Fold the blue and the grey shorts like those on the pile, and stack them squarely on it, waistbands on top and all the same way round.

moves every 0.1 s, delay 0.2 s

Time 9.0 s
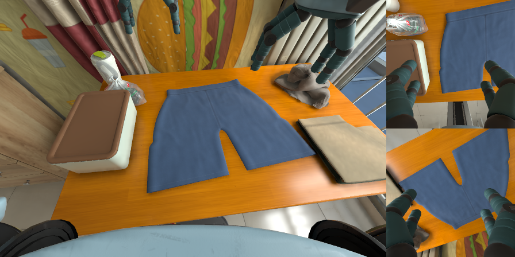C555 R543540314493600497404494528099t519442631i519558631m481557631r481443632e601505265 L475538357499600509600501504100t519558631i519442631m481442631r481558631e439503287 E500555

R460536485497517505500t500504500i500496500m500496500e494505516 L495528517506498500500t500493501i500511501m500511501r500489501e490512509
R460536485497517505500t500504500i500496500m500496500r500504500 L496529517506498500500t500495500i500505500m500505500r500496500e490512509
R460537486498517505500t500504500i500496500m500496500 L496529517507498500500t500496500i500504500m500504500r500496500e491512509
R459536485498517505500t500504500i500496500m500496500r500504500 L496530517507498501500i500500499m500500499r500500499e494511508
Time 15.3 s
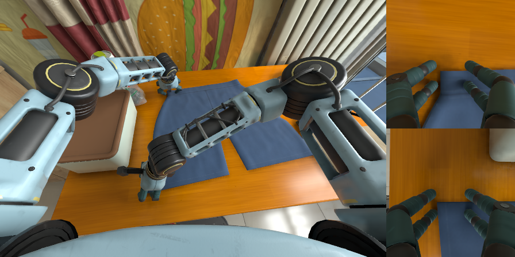C555 R463622281458591495487500599039t519472631i519527631m481529631r481472631e554547306 L471621396491587549598499519038t519527630i519473631m481473631r481529630e439548306 E500555

Rt500492503i500512503m500510503r500489503 Lt500508503i500489503m500488503r500509503
Ri500521507m500521507r500477507 Li500479507m500478507r500520507
Rm500523506r500475506 Lm500475506r500523507
Rt500495501m500520504r500486503 Lm500486503r500520504
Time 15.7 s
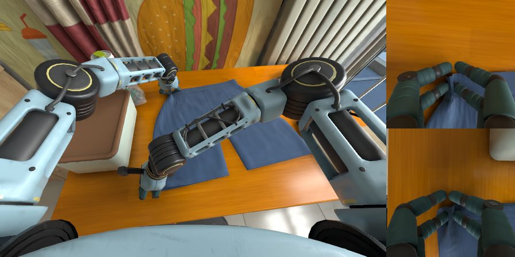C555 R463622281458591494487500599012t519482629i519511627m481514627r481487628e555547305 L471622395491587549598500519013t519518629i519489627m481485628r481513627e439549306 E500555

Rt500501500i500502501m500514503r500493502 Lt500499500i500498501m500494501r500514503
Rm500510502r500497501 Lm500500501
Rr500499501 Lm500502500r500507501
R500503500m500505501 Lm500505499r500505501
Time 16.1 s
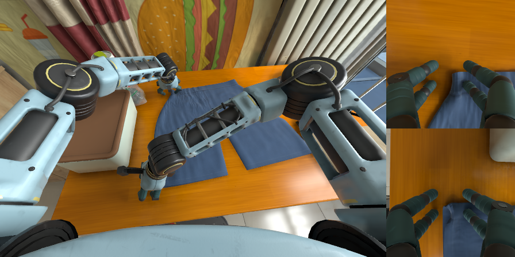C555 R463621281458591495487500599035t519474631i519525631m481529632r481472632e555547306 L471621396491587549598500519035t519526631i519474631m481468632r481529632e439548306 E500555

Rt500502500i500498500m500498501r500504500 Lt500498500i500502500m500507499r500498500
Rt500505499i500492498m500492498r500508498 Lm500507499r500495499
Rt500511496i500482494m500481494r500519494 Lt500497499i500505498m500506498r500493498
Rt500517494i500475490m500472490r500527490 Lt500492498i500513496m500513496r500485496
Rt500497502i500505502m500499501r500498501 Lt500487496i500520493m500519494r500479494
